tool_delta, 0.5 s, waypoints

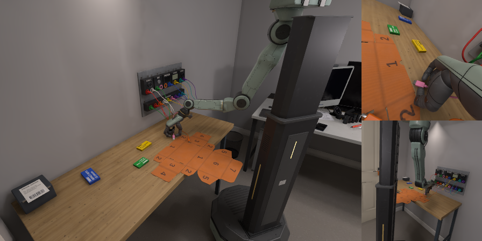R -56 684 1095, 2 99 -14, -99 0 -13, 12, tips 22 34 129, 23 79 131, 8 52 89, -14 49 80. Base. Camera 689, 0 45 89, 100 0 0

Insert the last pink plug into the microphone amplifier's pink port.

R499500506500500500501t500500500i500500500m500500500r500500500 B500500500
